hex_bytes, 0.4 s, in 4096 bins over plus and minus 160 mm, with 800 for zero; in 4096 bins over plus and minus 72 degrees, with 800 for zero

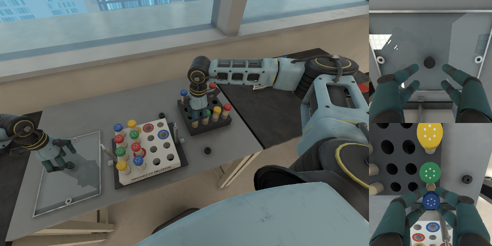R 49 492 400, 0 100 0, 34 0 -94, 13, tips 18 -13 131, 19 16 131, -19 16 131, -19 -13 131. L -453 541 223, 0 100 0, -32 0 95, 43, tips 19 29 131, 19 -30 131, -19 -30 131, -19 30 131. Base. Camera 609, 0 81 59, 100 0 0

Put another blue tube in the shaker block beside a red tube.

7BA8124D9800800800FFF80188E7BB80072C78E80071F7968008D57978008008008008008009C5800800800800800800800800800800800800800800800
